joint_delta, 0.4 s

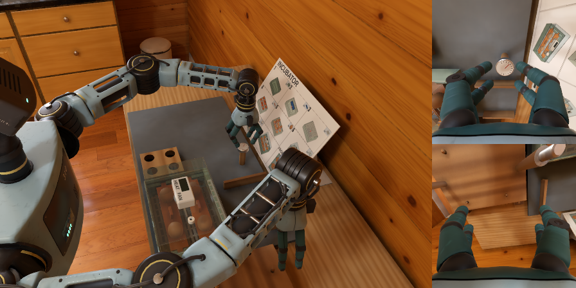R joints 97 11 -80 49 88 -104 -52, 595 -100 226, 0 0 -100, 0 100 0, 112, tips 19 -66 131, 19 66 131, -19 66 131, -19 -66 131. L joints 101 42 -107 59 -78 86 25, 593 346 129, -1 0 -100, 99 17 -1, 37, tips 19 27 131, 19 -27 131, -19 -27 131, -19 27 131. Torso joints 629. Base. Camera 388 -524 925, 9 73 -68, 99 -12 0

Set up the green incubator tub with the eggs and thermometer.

R500499500499500500499500 L496501499503496492503499t500499500i500500500m500500500r500500500 B500500500
